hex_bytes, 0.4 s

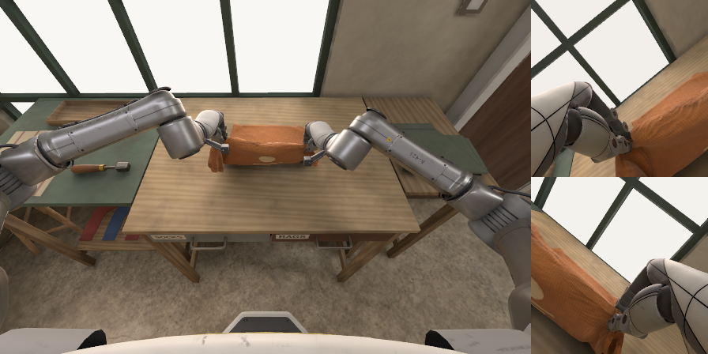R 138 536 534, -8 93 35, -19 -36 91, 0, tips 17 42 136, 20 58 136, 8 56 137, -11 51 132. L -139 493 528, 5 94 34, -14 35 -93, 0, tips 17 -43 135, 26 -55 136, 6 -54 136, -11 -51 131. Base. Head 0 53. Camera 1453, 0 80 60, 100 0 0

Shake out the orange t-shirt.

84E5F890E9D67CD85DFFF800800800800800800800800800800800800847A9494A6378027FCFFF800800800800800800800800800800800800800800800800800
